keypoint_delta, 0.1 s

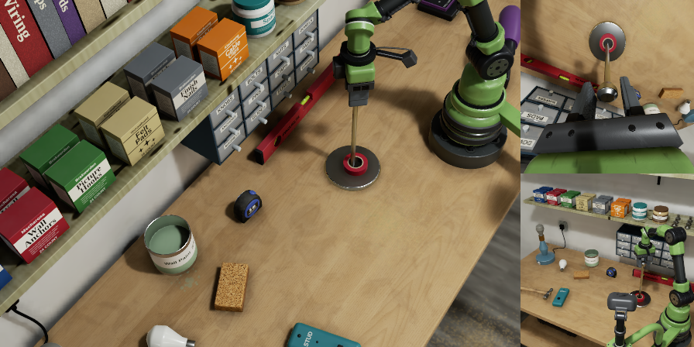R 120 915 899, 0 100 0, 6 0 -100, 40. Camera 1179, -7 79 61, 100 9 0

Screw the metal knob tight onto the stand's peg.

R500500500486500502514500498
